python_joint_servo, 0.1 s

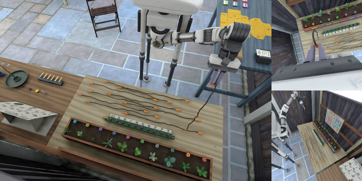R joints -83 113 53 73 -105 -105 -3, 671 330 547, 42 -1 -91, -1 -100 0, 12. Torso joints 669. Base. Camera 1146 114 1151, -48 -16 -86, -29 96 -2
arm.servo_j([-1.450, 1.978, 0.928, 1.275, -1.837, -1.837, -0.047])
arm.gripper.move(0.012)
torso.move(0.669)
base.move(0.000, 0.000, 0.000)

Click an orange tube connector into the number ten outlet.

arm.gripper.move(0.000)
